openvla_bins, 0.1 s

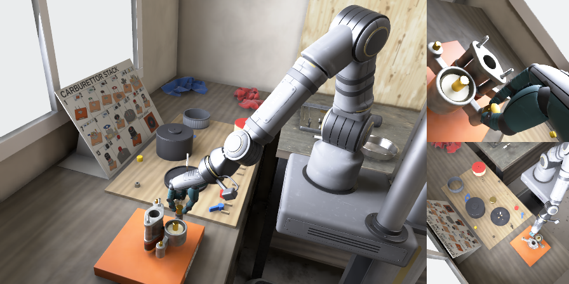R -78 155 720, -19 84 50, -98 -22 0, 4, tips 14 28 104, 14 51 105, 6 37 54. Base. Camera 1430, 9 -87 -49

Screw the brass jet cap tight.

128 128 128 128 139 134 0 128 129 127 128 128 128 128 128 128 128 128 128
